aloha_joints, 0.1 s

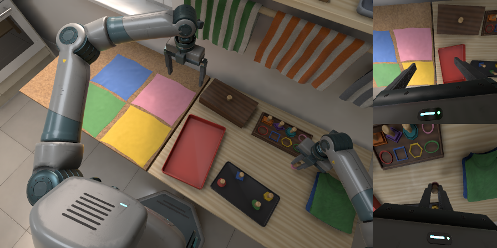R joints 87 66 -93 100 -92 84 -122, 573 -457 876, -1 1 -100, -41 -91 -1, 21. L joints 107 26 -90 89 105 -98 63, 633 117 1095, 0 0 -100, 0 -100 0, 128. Torso joints 669. Base. Camera 151 -128 1779, 39 19 -90, 44 -90 -1
[1.866, 0.461, -1.566, 1.547, 1.831, -1.712, 1.107, 1.00, 1.512, 1.152, -1.616, 1.742, -1.603, 1.474, -2.124, 0.16, 0.669, 0.000, 0.000, 0.000]

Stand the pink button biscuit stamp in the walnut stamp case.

[1.874, 0.459, -1.562, 1.539, 1.838, -1.720, 1.103, 1.00, 1.555, 1.037, -1.658, 1.524, -1.581, 1.468, -2.236, 0.13, 0.663, 0.000, 0.000, 0.000]
